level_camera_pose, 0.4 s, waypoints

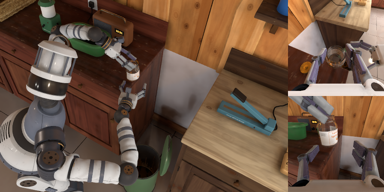R 17 1045 945, 23 14 96, 97 0 -24, 96. L 0 959 1023, 78 62 -12, -15 0 -99, 54. Camera 1989, 5 77 64, 100 -6 0
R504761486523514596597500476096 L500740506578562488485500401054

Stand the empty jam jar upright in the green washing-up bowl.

R502761477523514596597500477096 L485734523581559502502500400045
